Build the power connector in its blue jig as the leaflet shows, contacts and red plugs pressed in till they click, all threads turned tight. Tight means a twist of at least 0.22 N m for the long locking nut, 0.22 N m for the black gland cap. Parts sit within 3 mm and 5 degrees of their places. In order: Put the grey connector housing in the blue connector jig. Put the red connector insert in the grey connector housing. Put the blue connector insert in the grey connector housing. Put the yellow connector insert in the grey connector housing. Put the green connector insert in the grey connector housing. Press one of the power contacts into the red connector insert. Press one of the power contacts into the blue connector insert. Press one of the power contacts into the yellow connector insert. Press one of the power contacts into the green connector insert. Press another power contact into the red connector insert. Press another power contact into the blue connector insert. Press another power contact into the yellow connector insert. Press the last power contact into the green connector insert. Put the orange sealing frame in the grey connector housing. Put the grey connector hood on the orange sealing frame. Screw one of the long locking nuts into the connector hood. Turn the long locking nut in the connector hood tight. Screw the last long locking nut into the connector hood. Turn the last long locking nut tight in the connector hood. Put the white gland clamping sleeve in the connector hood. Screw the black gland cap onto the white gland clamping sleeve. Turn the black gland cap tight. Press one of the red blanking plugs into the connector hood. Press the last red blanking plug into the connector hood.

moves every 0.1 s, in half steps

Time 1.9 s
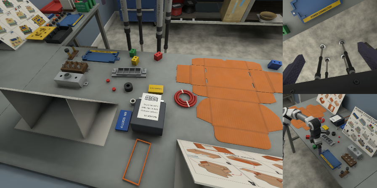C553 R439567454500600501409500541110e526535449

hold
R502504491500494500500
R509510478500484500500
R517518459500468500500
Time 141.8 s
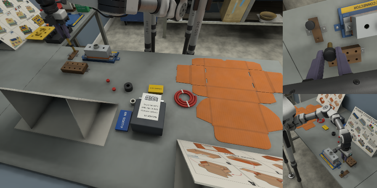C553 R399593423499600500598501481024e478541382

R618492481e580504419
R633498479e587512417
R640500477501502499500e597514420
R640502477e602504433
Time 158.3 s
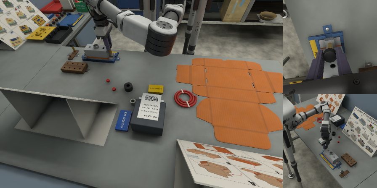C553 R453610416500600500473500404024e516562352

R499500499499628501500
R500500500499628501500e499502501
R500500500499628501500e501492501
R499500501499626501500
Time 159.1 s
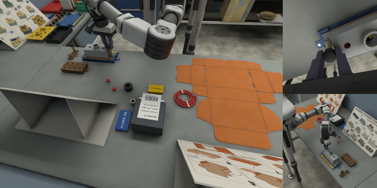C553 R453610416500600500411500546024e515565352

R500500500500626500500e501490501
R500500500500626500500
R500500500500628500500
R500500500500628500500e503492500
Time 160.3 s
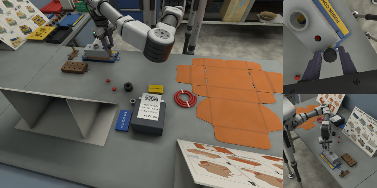C553 R452610416500600500560500580035e515567352

hold
hold
R500500500500470500500
R500500500500436500500
R500500500500404500500
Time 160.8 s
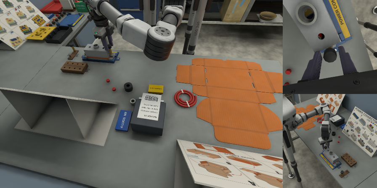C553 R452610416500600500535500594035e515566352

R501500501500386500500
R501500499500376500500
R500500500500374500500
R500500500503372500500
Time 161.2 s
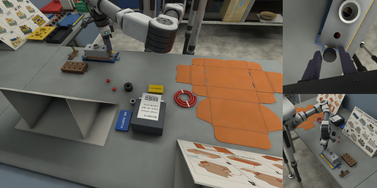C553 R453610416500600500452500588035e517559353

R501500501501372501500
R500500500500374500500
R500500500500374500500
R500500500501372499500
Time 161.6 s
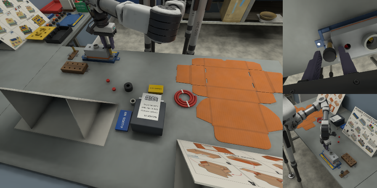C553 R452610416500600500402500517035e518551354

R500500500501372501500
R500500500500374500500e507468507
R500500500500374500500e501492501
R500500500500374500500e501494501
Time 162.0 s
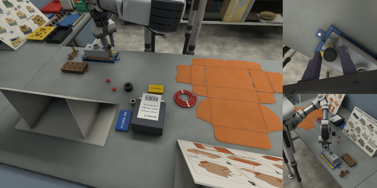C553 R453610416500600500425500434035e519545355

R500500500501372501500e501504499
R500500500500372500500e501494501
R500500500500374500500e499506499
R500500500500374500500e501496501
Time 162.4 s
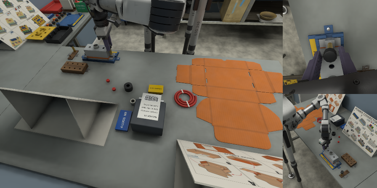C553 R453610416500600500503500400035e519544356

R500500500500374500500e501502499
R500500500500372500500e500498500
R499500501500372500500e497508497
R500500500500372500500e499504499
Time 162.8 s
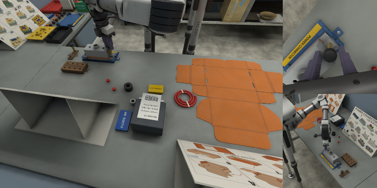C553 R452610416500600500580500440035e519545355

R501500501500376500500e501494501
R500500500500392500500e501502499
R500500500500416500465e499506499
R500500500500452500500
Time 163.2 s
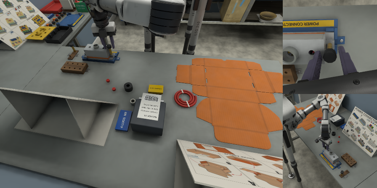C553 R453610416500600500600500505034e519545355

R500500500500480500500
hold
R500500500
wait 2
R500500500500532500500
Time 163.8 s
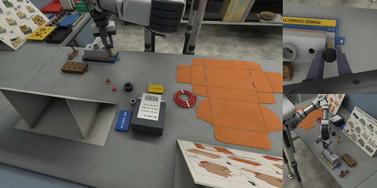C553 R453610416500600500600500509024e520545355

R500500500500566500500
R500500500500598500500e492538491
R500500500500614500500
R500500500500624500500
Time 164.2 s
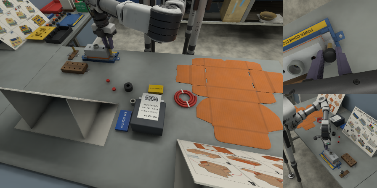C553 R453610416500600500587500451024e518551354

R500500500499626501500
R497500500499628501500e490544494
R497500500500628500500
R497500500500626500500
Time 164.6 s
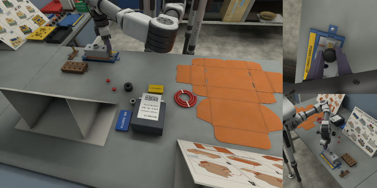C553 R453610416500600500516500401024e517559352

R500498500499626501500
R499498501499628501500
R499498501500628500500
R499500501500626500500e500498500
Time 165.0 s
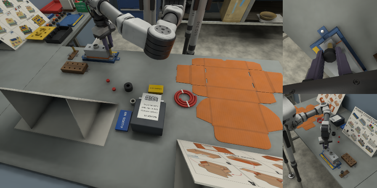C553 R453610416500600500434500425024e515565352

R499500499499626501500
R500498500499628501500
R500500500499628501500e499500501
R500500500499628501500e501490501
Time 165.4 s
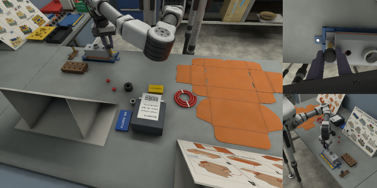C553 R453611416500600500400500504024e515565352

R500500500499626501500
R500500500500628500500e504494498
R500500500500628500500e501490501
R500500500500628500500
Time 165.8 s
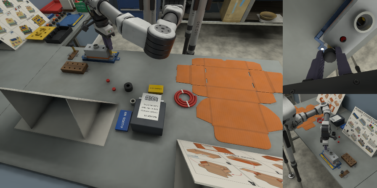C553 R452611416500600500441500581024e515564352

R500500500500626500500e499514499
R501500499500626500500e501494501
R501500499499624501500
R501500499499610501500
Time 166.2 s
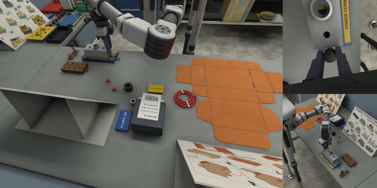C553 R452611416500600500524500597024e516565352

R500500500500586500511
R500500500500550500500
R500500500499520501500
hold
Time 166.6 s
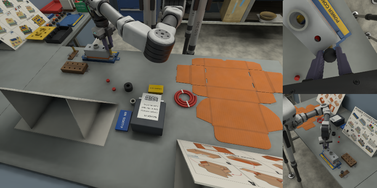C553 R453611416500600500561500579031e515567352

hold
hold
hold
hold
R500500500500470500500
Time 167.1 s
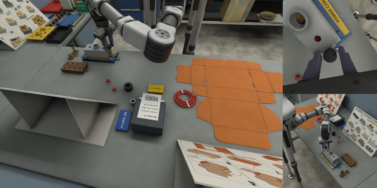C553 R453611416500600500560500580035e515567352

R500500500501438499500
R500500500501406499500
R500500500501386499500
R500500500500376500500
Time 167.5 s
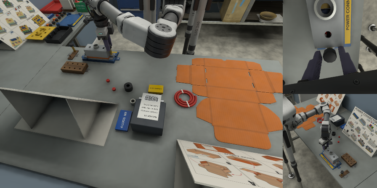C553 R453611416500600500496500600035e516563352

R500500500500374500500
R501500501500374500500
R501500501500372500500
R500500500501372501500
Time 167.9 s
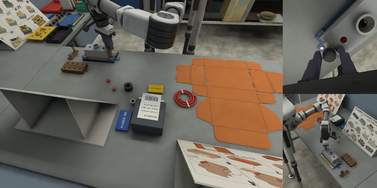C553 R453611416500600499419500559035e517555353

R500500500501374501500
R500500500501374499500
R501500501501374499500
R500500500500372500500
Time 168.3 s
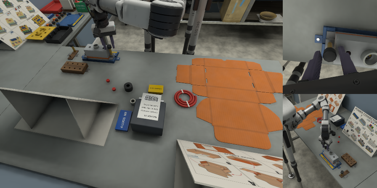C553 R453611416500600500403500475035e519547355

R500500500500372500500e503488503
R500500500500374500500e501494501
R500500500501374501500e501512496
R500498500500372500500e503498500
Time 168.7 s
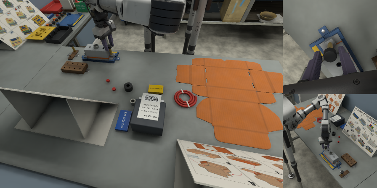C553 R453610416500600500458500409035e520545355

R500500500500372500500e499504499
R500500500500374500500e499498501
R500500500500374500500e500498500
R500500500500374500500e500502500
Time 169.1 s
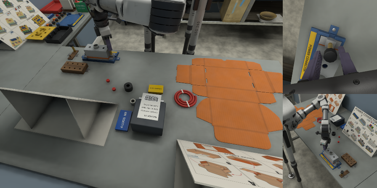C553 R453610416500600500545500410035e520545355

R500500500500372500500e500494503
R500500500500372500500e499506499
R500500500500376500500e499498501
R499502501500394500500
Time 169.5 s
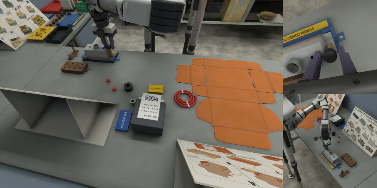C553 R453611416500600500597500476035e520545355

R500500500500416500465e502486504
R500498500500452500500
R501500499500482500500
hold
